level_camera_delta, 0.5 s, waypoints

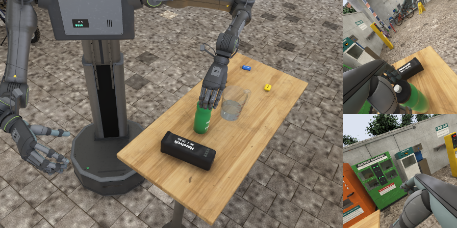R -291 746 573, 87 48 11, 21 -15 -96, 114, tips 18 -13 147, 25 124 148, 5 125 149, -15 125 145, -33 123 122. L 207 840 942, 0 100 0, 38 0 93, 80, tips 18 -8 148, 25 -105 149, 5 -106 149, -15 -106 145, -33 -108 129. Camera 1042, 5 71 70, 100 -6 0

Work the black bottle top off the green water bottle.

R500500500i500500500r500500500 L500500500500500500490t500495500i500505500m500506500r500505500l500506501
